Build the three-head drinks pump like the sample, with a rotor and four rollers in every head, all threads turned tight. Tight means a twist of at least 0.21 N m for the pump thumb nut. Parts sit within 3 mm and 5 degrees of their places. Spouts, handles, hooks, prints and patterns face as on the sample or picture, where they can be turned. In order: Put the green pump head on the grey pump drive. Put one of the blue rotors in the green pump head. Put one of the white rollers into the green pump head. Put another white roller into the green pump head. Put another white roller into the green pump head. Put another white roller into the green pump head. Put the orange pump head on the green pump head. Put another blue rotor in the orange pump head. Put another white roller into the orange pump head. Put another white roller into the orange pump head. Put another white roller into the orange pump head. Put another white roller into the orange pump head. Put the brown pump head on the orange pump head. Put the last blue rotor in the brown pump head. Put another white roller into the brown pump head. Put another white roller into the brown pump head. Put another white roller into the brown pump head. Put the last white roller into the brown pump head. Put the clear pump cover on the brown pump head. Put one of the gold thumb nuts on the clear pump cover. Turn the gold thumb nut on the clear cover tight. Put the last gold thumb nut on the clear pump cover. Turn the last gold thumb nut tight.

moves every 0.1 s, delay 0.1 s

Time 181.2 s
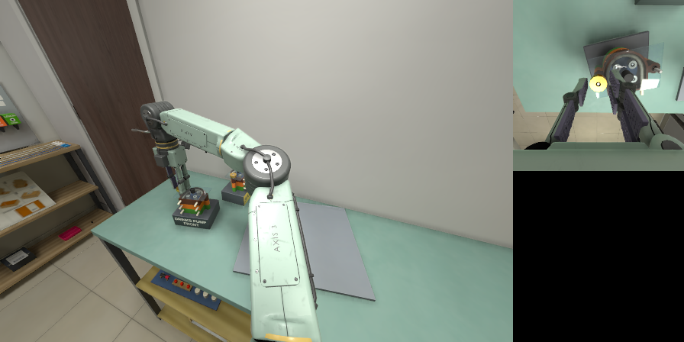C531 R432591375500600500596500473034e506549327

R500500500500444500500
R500500500501443500500
R500500500500444500500
R500500500500444500500
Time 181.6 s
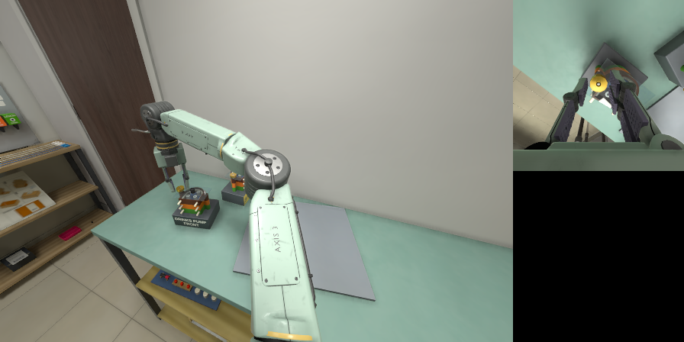C531 R432591375500600500585500553034e506551328

R499500500500444500500
R500500500500443500500
R500500500500443500500
R500500500500443500500
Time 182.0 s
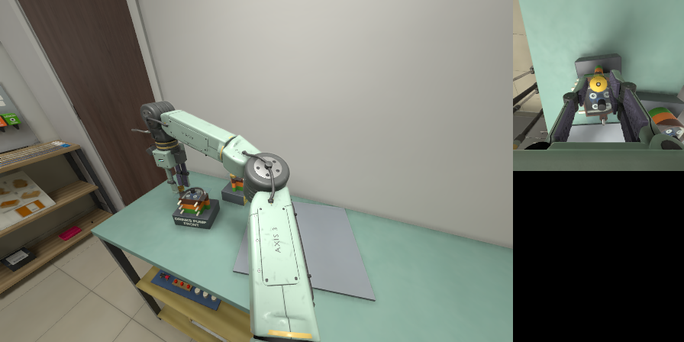C531 R432590375500600500518500598034e506554329

R500501500501443500500
R500501500500443500500
R500500500500443500500
R500499500500443500500
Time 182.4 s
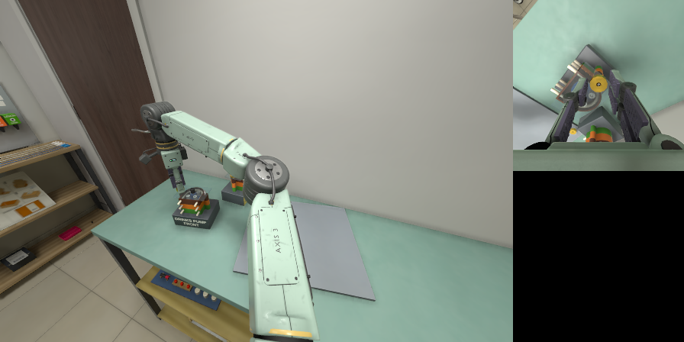C531 R432591375500600500438500579034e506556330

R500500500500444500500
R499500500500444500500e500497499
R500501500500456500484
R500500499500479500500
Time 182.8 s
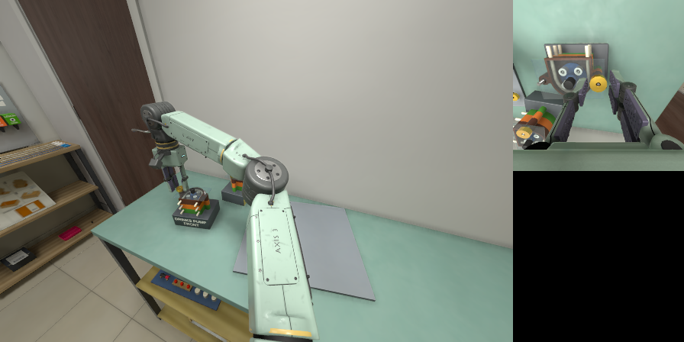C531 R432591375500600500400500509034e505557330

R500501500
hold
R500500500501513500500
R500500500500535500500
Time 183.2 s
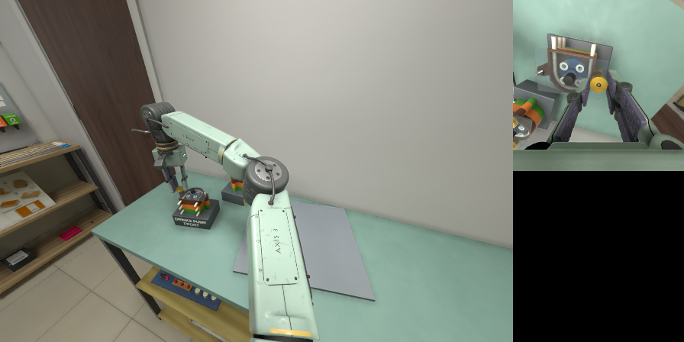C531 R432591375500600500400500500026e505557330

R500500500500551500500
R500500501500556500500
R500500501500556500500
R500500500500555500500
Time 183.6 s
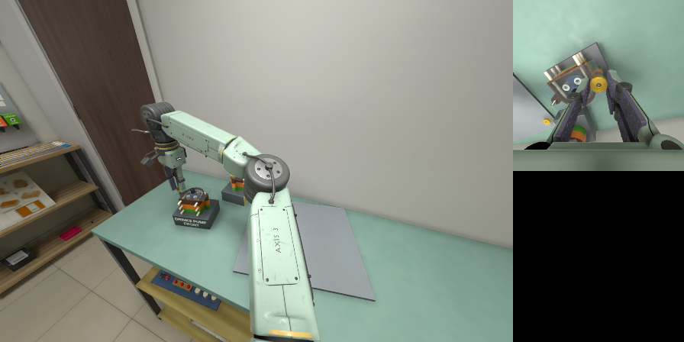C531 R432591375500600500426500567026e506555330

R500500500500555500500
R500500500500557500500
R501500500500557500500
R501500500500557500500
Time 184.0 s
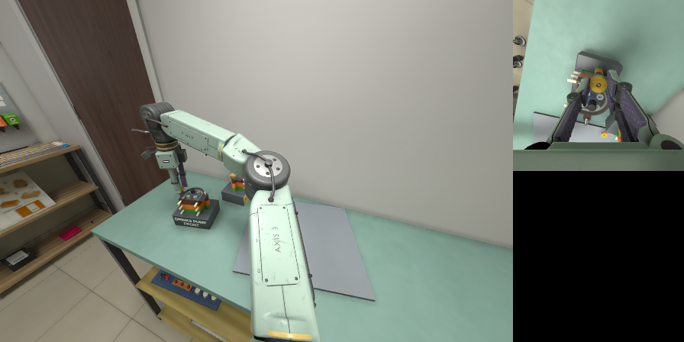C531 R431591375500600500499500600026e506552329

R501500500500557500500
R501500500499557500500
R501500500499557500500
R501500499500556500500
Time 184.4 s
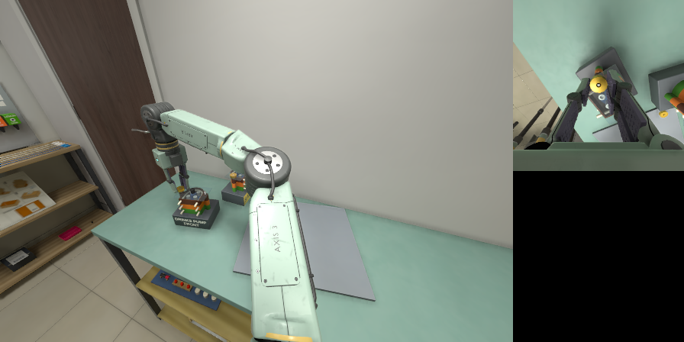C531 R432591375499600500574500567026e506550328

R500500499500557499500
R500500499499556500500
R500500499499556500500
R500500499500557500500e499497499
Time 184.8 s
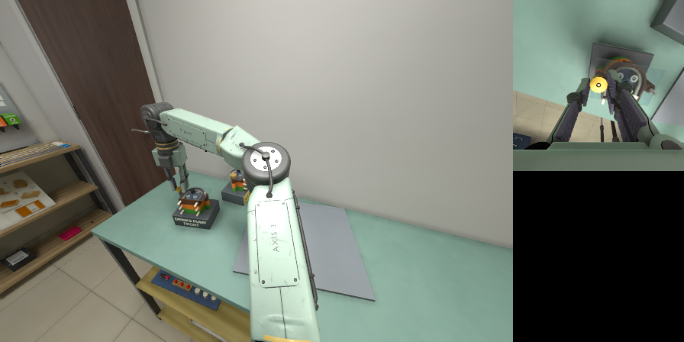C531 R432591375500600500599500490026e506546326

R500500499500556500500
R500500499499557500500
R500500499499557500500e500502501
R500499499500556500500
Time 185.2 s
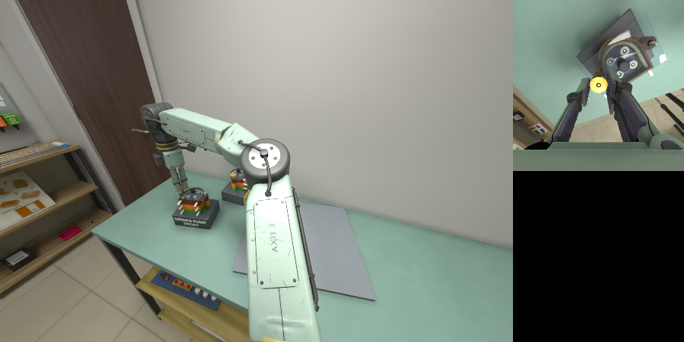C531 R432591375500600500558500419026e506544325

R500499499500555500500
R500499499500557500500
R499499499500545500500
R499499499500521500500
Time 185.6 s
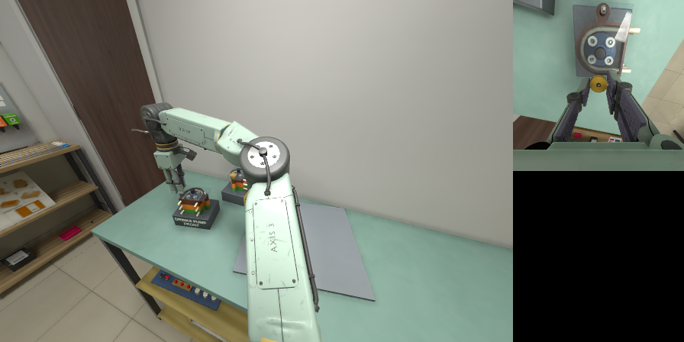C531 R432591375500600500481500402026e506543325

hold
hold
R499499500500500500510
R499499500500500500508
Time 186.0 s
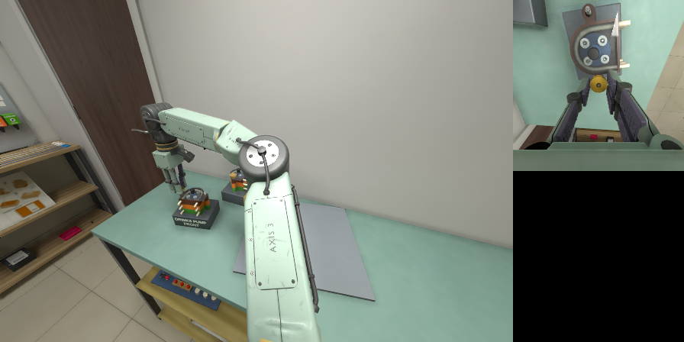C531 R432591375500600500471500404026e505542324

hold
hold
R501501500500496500500
R501500500500476500500
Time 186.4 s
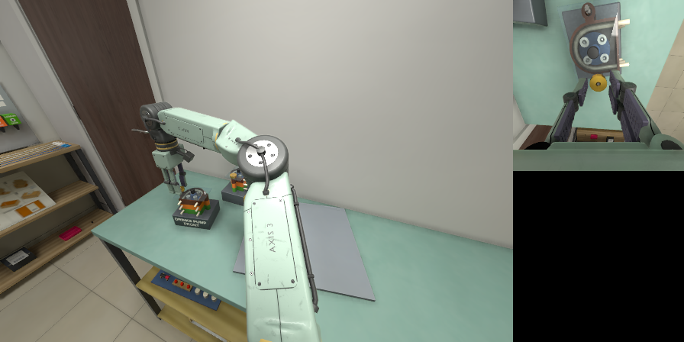C531 R431591375500600500471500404034e505542324

R500500500500456500500
R500500500500447500500
R500501500500443500500
R500500500500443500500
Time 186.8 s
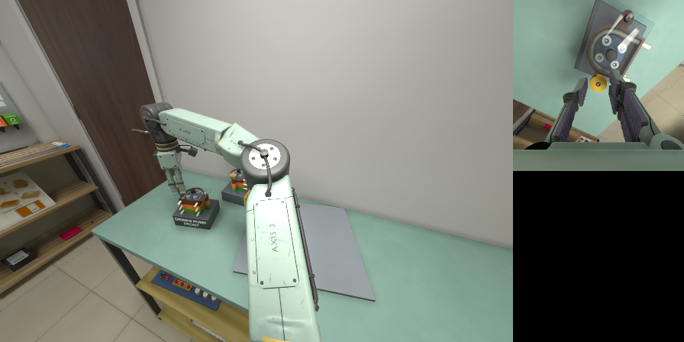C531 R432591375500600500534500406034e506545325

R500500500500444500500
R500500500500444500500
R500500500500444500500
R500500500500443500500
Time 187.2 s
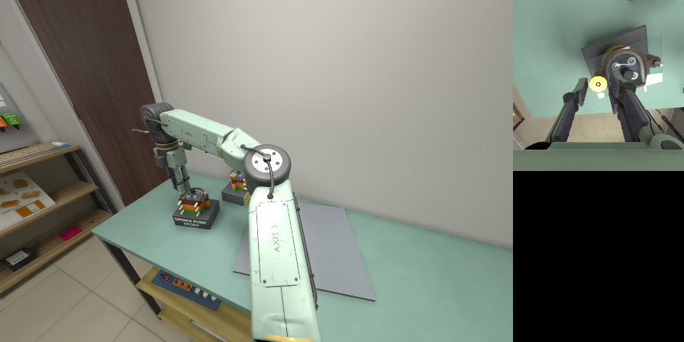C531 R432591375500600500593500463034e506548327

R500500500500443500500
R500500500500444500500
R500501500500444500500
R500500500500444500500
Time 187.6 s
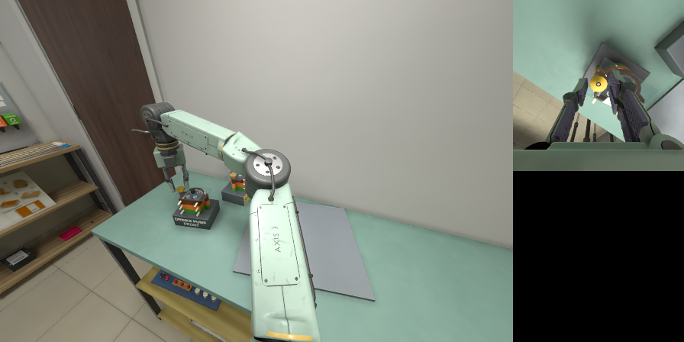C531 R432591375500600500590500544034e506551328

R500500500500444500500
R500500500500445500500
R500500500501444500500
R500500500501444500500
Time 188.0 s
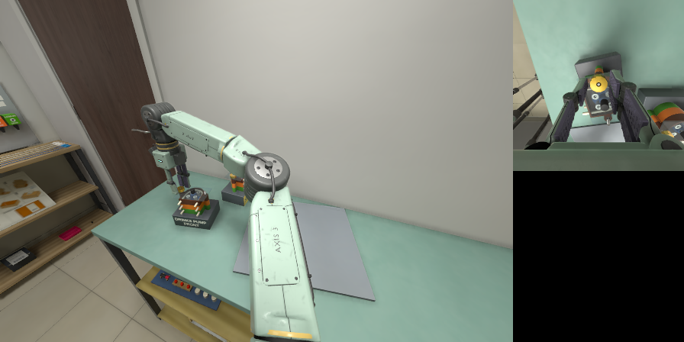C531 R432591375500600500528500596034e506554329

R500500500500443500500
R500500500500443499500
R500500500500443500500
R500500500500445500500
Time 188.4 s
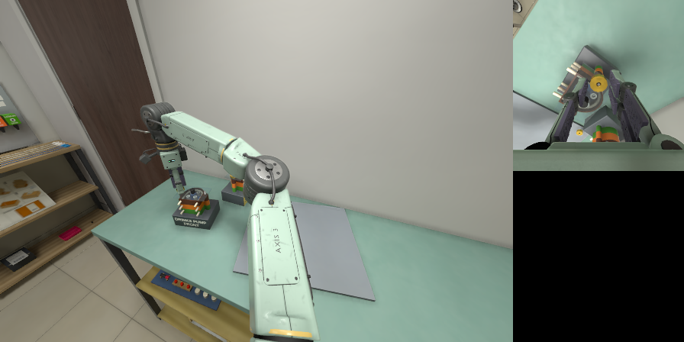C531 R432591375500600500446500584034e506556330

R500500500500445500500
R499500500500444500500
R500500500500447500484e500497499
R500501500500468500500
